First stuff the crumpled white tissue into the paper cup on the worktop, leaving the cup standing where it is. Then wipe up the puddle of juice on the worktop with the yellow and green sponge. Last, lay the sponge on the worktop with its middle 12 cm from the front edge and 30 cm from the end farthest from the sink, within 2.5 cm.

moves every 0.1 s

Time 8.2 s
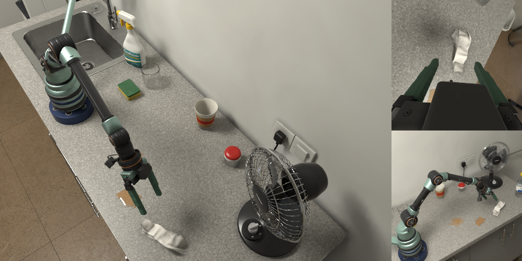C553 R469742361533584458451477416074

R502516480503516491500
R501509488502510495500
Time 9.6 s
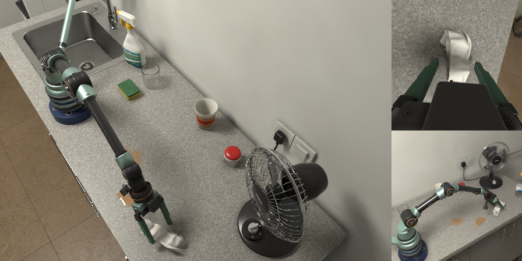C553 R475765349533584456440483422074

R504511495
hold
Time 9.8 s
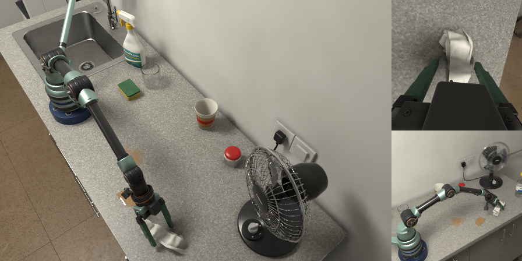C553 R476768347533584456440483422074

hold
R500500500500500500460
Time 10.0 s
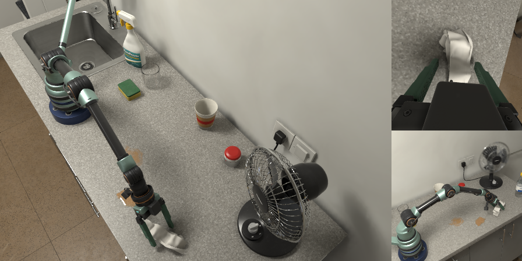C553 R476768347533583456440483422074

R500500500500500500460
R500500500500500500460
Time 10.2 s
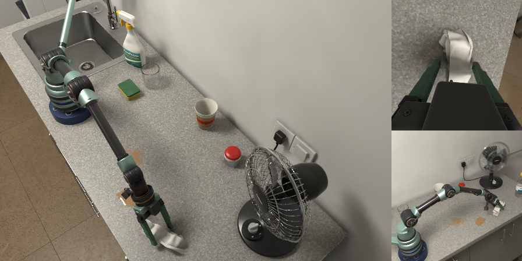C553 R476768347533584456440483422050

R500500500500500500460
R500500500500500500490
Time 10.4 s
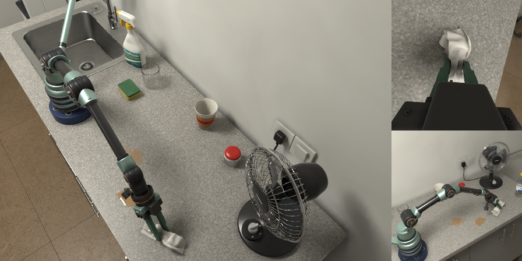C553 R476768347533584456440483422025

R500500500500500500490
R500500500500500500490
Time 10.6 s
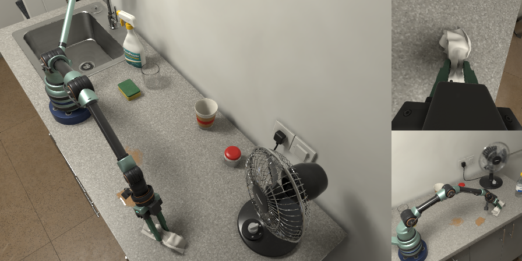C553 R476768347533584456440483422026

R500500500500500500490
R500500500500500500491
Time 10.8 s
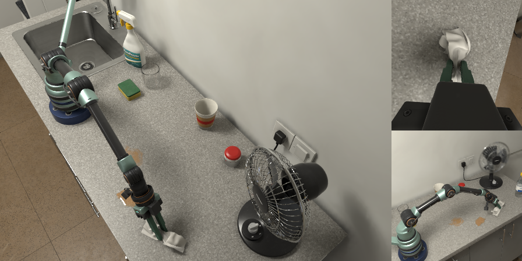C553 R476768347533584456440483422016

R500500500500500500492
R500500500500500500495
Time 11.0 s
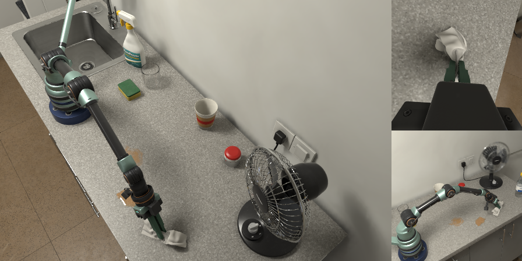C553 R476768347533584456440483422003

hold
R500500500500500500495
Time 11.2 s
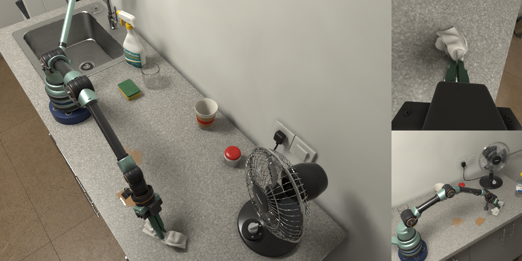C553 R476768347533584456440483422003

hold
hold
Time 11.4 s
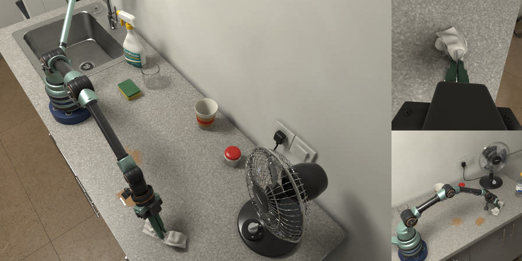C553 R476768347533584456440483422002

hold
R502490506500498500500
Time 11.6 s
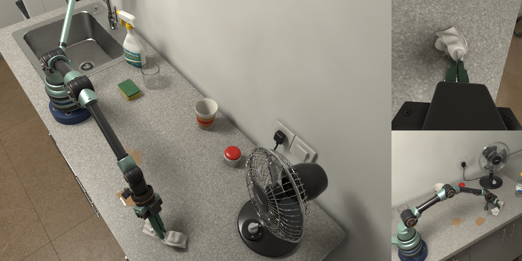C553 R476768347533584456440483422002

R504479513499497501500
R507469520499495501500
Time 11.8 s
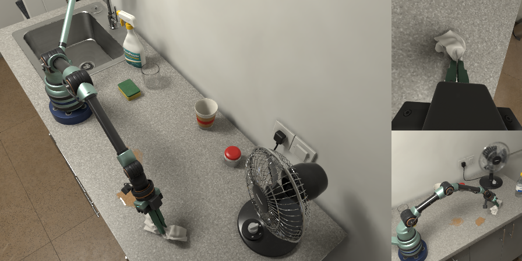C553 R477763350534583456442482421002

R509464525499493502500
R510462531499491503500
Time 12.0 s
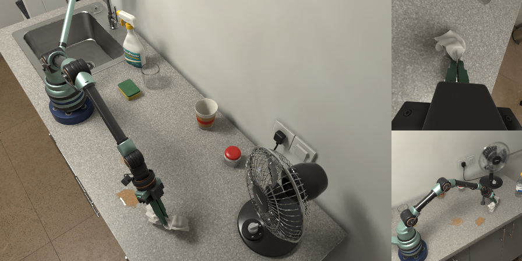C553 R479756355535583457445481418002

R512464536499490503500
R513468539499489503500
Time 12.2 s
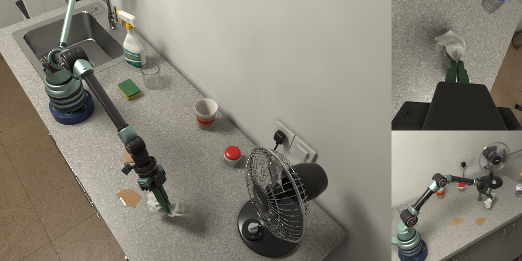C553 R482747364537584459454479414002

R515471542499487504500
R515476545498485505500
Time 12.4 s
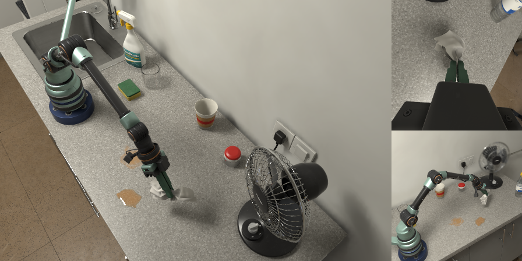C553 R484741372538584462463476410002

R516479548498484505500
R517483552498482505500
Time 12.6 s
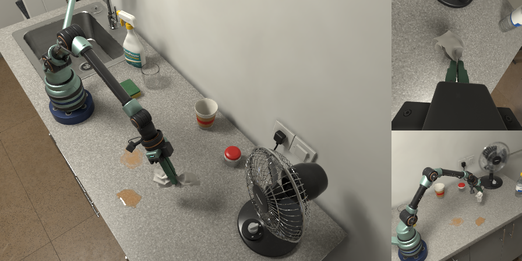C553 R487736383540585465474473407002

R518487553498482506500
R518489554497480506500
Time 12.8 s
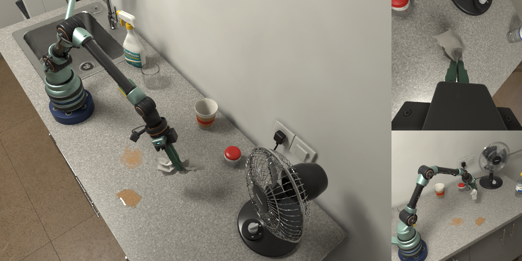C553 R491734394541586469489471405002

R518489554497480505500
R518490555497480505500
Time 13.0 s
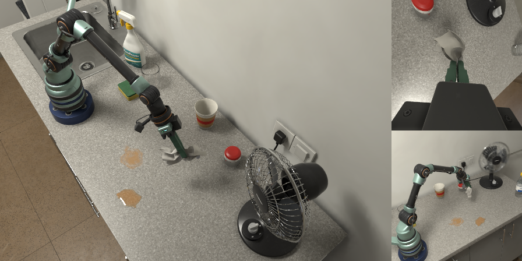C553 R494732405542587472504468405002

R518490555497480505500
R518491555497480505500
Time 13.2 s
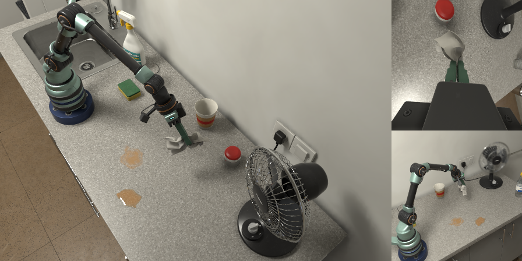C553 R497730416542587477518466408002

R518492555497480504500
R518494556497479504500
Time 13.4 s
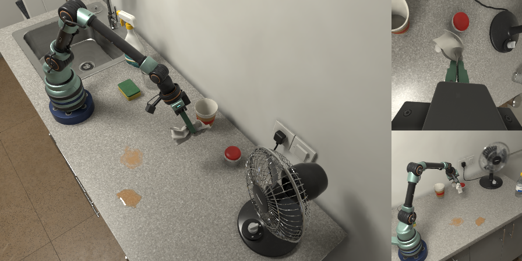C553 R500728424543588480529465411002

R518496556496480503500
R519498557496480503500
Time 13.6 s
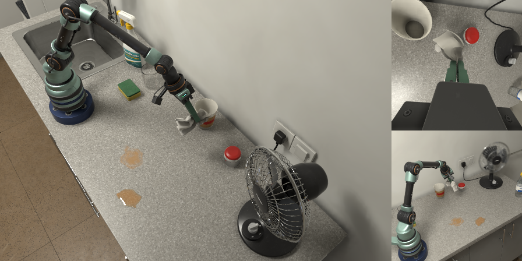C553 R504727438544589485546463419002

R518500555497480502500
R517501554497481502500
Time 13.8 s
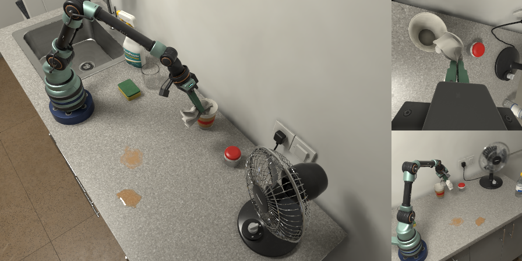C553 R507727447544589488555462426002

R516503551497483501500
R513503542498486500500
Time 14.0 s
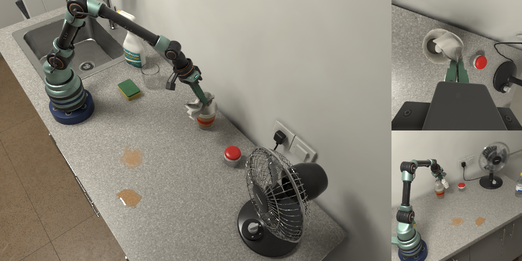C553 R511728459544589492566461436002

R509502530498490500500
R505501517
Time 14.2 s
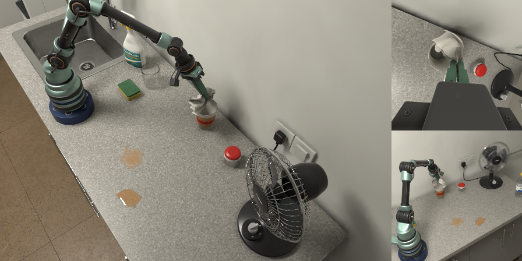C553 R512728464545589493570460440002

hold
hold
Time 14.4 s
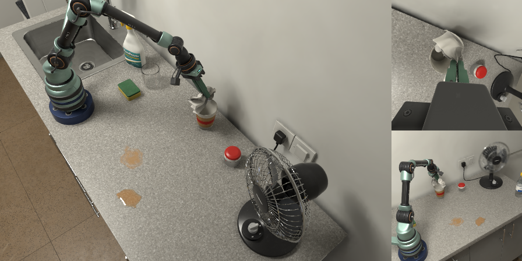C553 R512729465545589494570460440002

R500500500500500500500
hold
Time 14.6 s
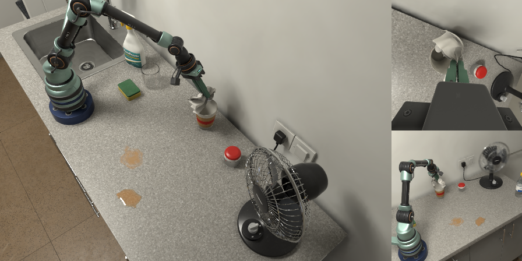C553 R512729465545589494570460440002

hold
hold
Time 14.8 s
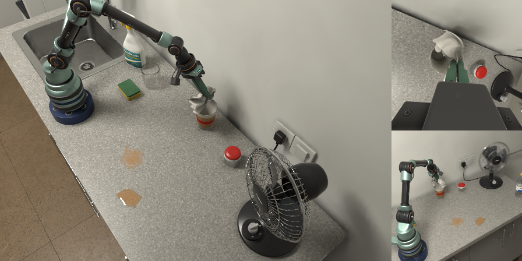C553 R512729465545589494570460440002

R500511500500500502500
R500522500501500504500
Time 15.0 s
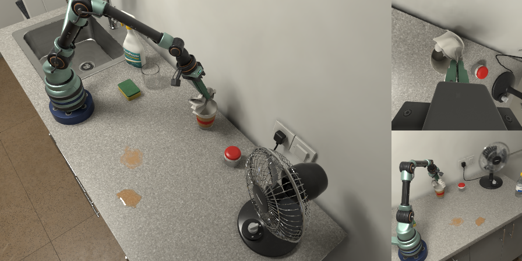C553 R512730465544590494570461440002

R499529500501500505500
R499529499501500506500
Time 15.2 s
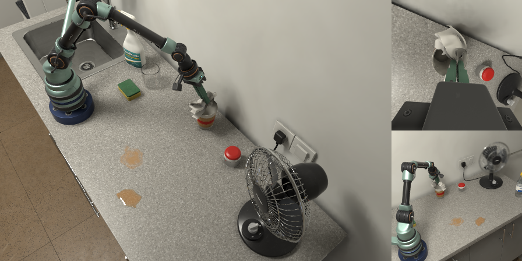C553 R512738465540592494572465440002

R499529499501500507500
R499528500501500509500
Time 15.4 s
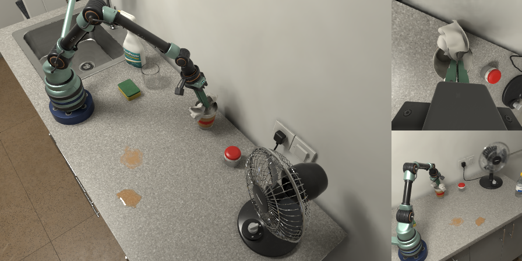C553 R512744465535594495574470440002

R499526500501500510500
R499525500502500511500
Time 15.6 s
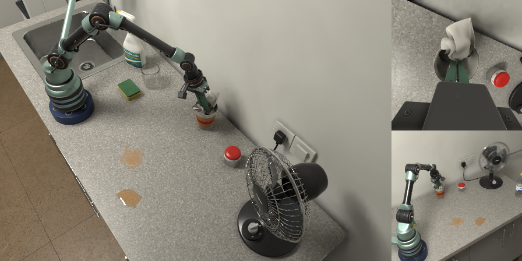C553 R512748465529596496575474440002

R500524500501500510500
R500524500501500508500
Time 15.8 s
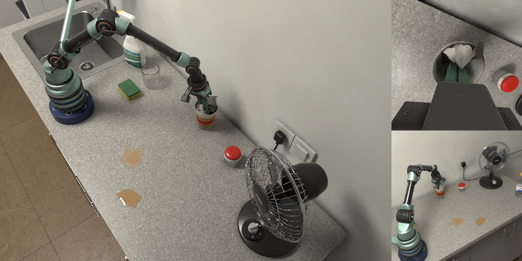C553 R512754465520598497577482439002

R500524500501500507500
R500523500501500506500
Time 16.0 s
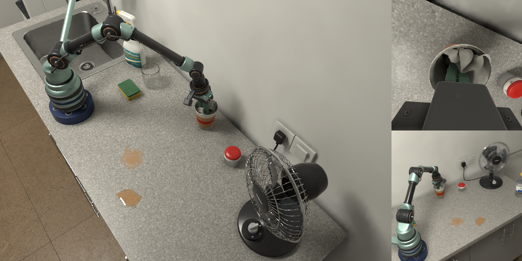C553 R512758465517599498578485439002

R500522500501500505500
R500520500501500504500
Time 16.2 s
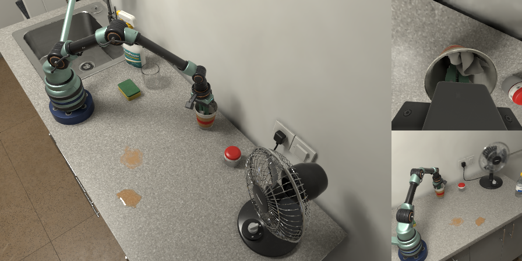C553 R512763465513599498578489439002

R500512500
R500504500500500501500
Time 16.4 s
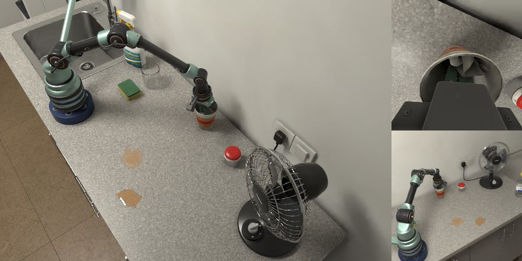C553 R512766465511599498579491439002

hold
hold
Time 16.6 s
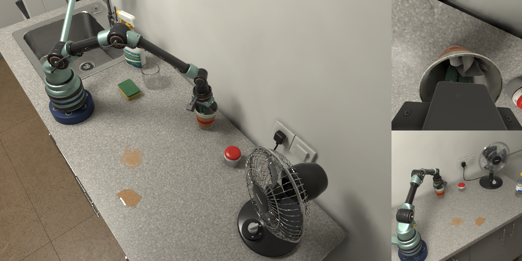C553 R512766465510599499579491439002

hold
R500500500500500500516
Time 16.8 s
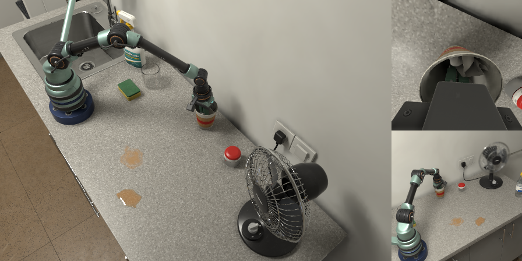C553 R512766465510599499579491439002

hold
hold
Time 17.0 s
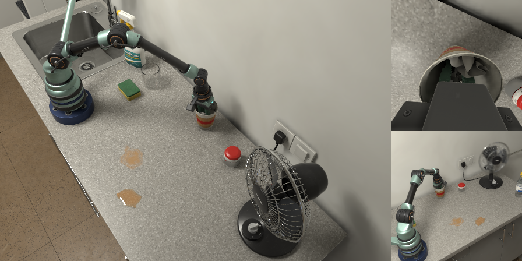C553 R512766465510599499579491439018

hold
hold
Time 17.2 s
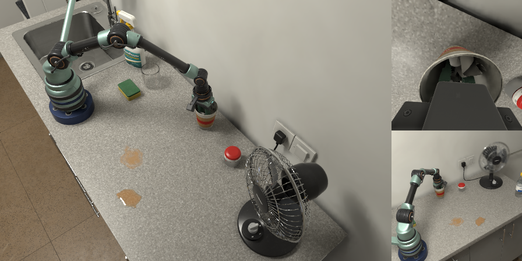C553 R512766465510599499579491439018

hold
hold
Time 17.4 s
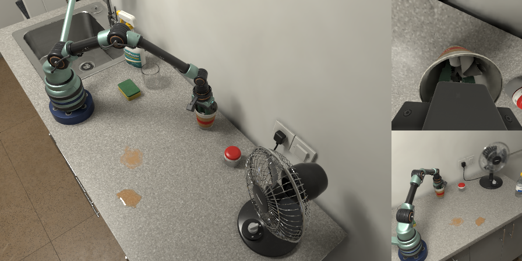C553 R512766465510599499579491439018

hold
hold
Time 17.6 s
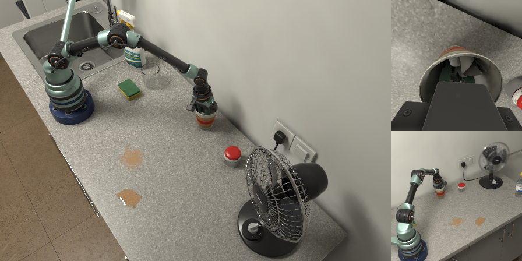C553 R512766465510599499579491439018

hold
hold
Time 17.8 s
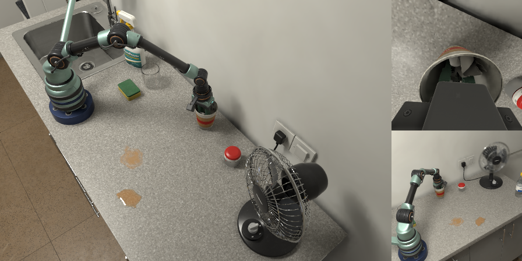C553 R512766465510599499579491439018

hold
hold
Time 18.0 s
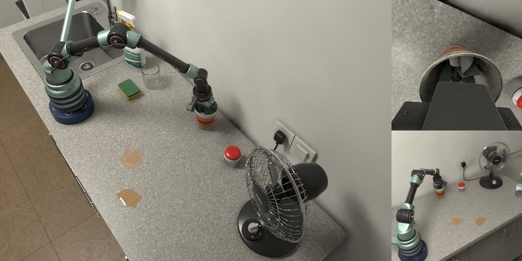C553 R512766465510599499579491439018

hold
hold
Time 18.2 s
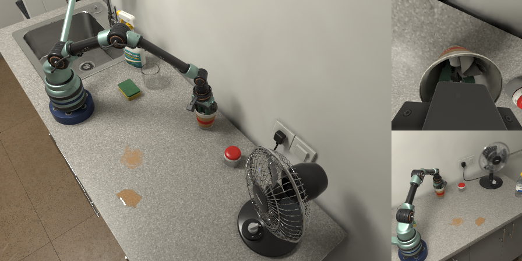C553 R512766465510599499579491439018

hold
hold
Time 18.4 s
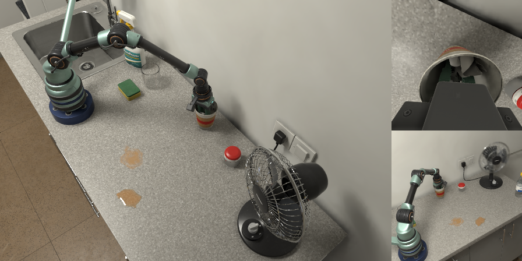C553 R512766465510599499579491439018

hold
hold
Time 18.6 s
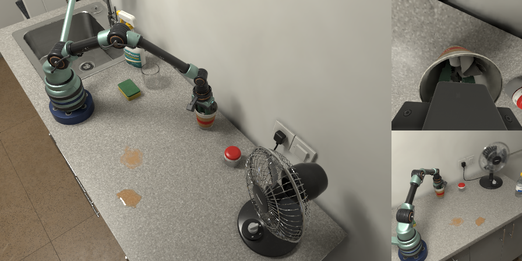C553 R512766465510599499579491439018

hold
hold
